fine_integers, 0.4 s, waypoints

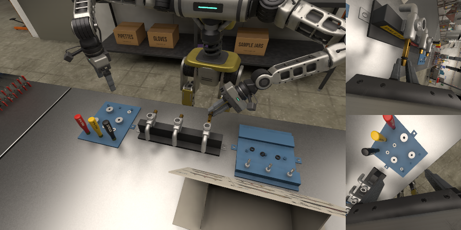R 454 -303 1056, 0 0 -100, -47 -88 0, 110. L 370 116 945, 43 -67 -60, 8 -64 76, 14. Base. Camera 896 223 1498, -60 -33 -73, -40 91 -8
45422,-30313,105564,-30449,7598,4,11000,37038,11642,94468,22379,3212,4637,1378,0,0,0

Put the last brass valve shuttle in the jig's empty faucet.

45421,-30313,105566,-30445,7565,6,11000,39827,11979,94432,22386,3212,4667,0,-4,1,-1
